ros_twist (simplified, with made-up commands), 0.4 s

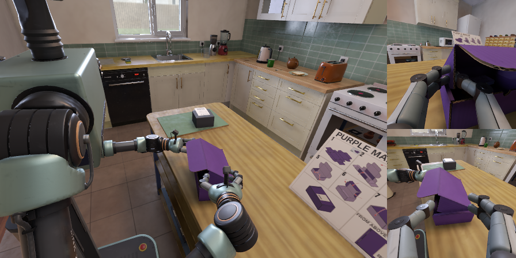R 447 -157 1024, 33 87 -36, 94 -33 6, 63, tips 0 -41 145, 12 39 147, -12 39 146. L 485 101 949, 87 -50 4, -50 -87 0, 0, tips 0 7 145, 12 -8 147, -12 -9 147. Base. Camera 204 -537 1473, 30 80 -52, 94 -34 3

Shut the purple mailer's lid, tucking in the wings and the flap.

right_twist: {linear: {x: 0.066, y: 0.158, z: 0.045}, angular: {x: -0.26, y: 0.17, z: 0.63}}
right_gripper: {position: 0.063}
right_thumb: {thumb_x: 0.000, thumb_y: 0.000, thumb_z: 0.000}
right_index: {index_x: 0.000, index_y: 0.000, index_z: 0.000}
right_middle: {middle_x: 0.000, middle_y: 0.000, middle_z: 0.000}
left_twist: {linear: {x: 0.002, y: 0.001, z: -0.001}, angular: {x: 0.00, y: 0.00, z: 0.00}}
left_gripper: {position: 0.000}
left_thumb: {thumb_x: 0.000, thumb_y: 0.000, thumb_z: 0.000}
left_index: {index_x: 0.000, index_y: 0.000, index_z: 0.000}
left_middle: {middle_x: 0.000, middle_y: 0.000, middle_z: 0.000}
cmd_vel: {linear: {x: 0.000, y: 0.000}, angular: {z: 0.000}}
